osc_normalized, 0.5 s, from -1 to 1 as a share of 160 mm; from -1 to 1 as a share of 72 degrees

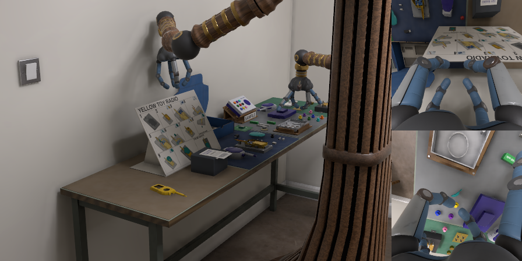R 433 -712 68, 0 0 -100, 90 -44 0, 17, tips 0 -18 163, 146 0 158, 0 19 163, -146 0 158. L 715 48 307, -17 0 -99, -70 71 12, 55, tips 0 37 179, 37 0 179, 0 -37 179, -37 0 179. Base. Camera -669 1949 783, 53 -80 -28, -83 -56 -1

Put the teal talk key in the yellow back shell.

[0.002, -0.007, -0.305, 0.003, 0.003, 0.005, 0.82, 0.000, 0.000, 0.000, 0.000, 0.000, 0.000, 0.000, 0.000, 0.000, 0.000, 0.000, 0.000, -0.136, 0.009, -0.220, 0.002, 0.000, -0.007, 0.44, 0.000, 0.000, 0.000, 0.000, 0.000, 0.000, 0.000, 0.000, 0.000, 0.000, 0.000, 0.000, 0.000, 0.000, 0.000]
